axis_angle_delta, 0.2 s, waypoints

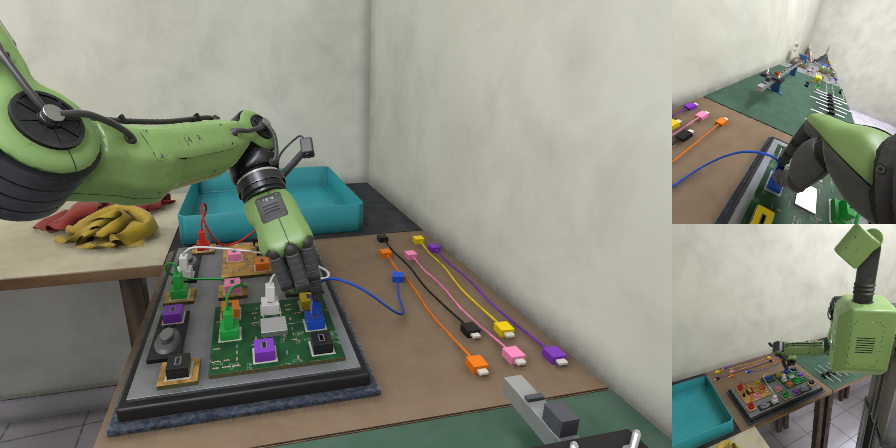R 320 -498 90, 18 -24 -96, -76 -65 2, 1, tips 15 35 124, 16 57 126, 7 44 74, -10 40 66. Base. Camera -140 -763 359, 85 43 -32, 45 -90 -1

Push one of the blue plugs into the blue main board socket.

position: -0.1 0.1 -0.4; rotation: 1.00 -0.04 -0.03 0.1; gripper: 0.0; thumb: 0.0 0.5 -0.1; index: 0.1 -0.8 -0.2; middle: 0.0 0.0 -0.1; ring: 0.0 0.0 -0.1
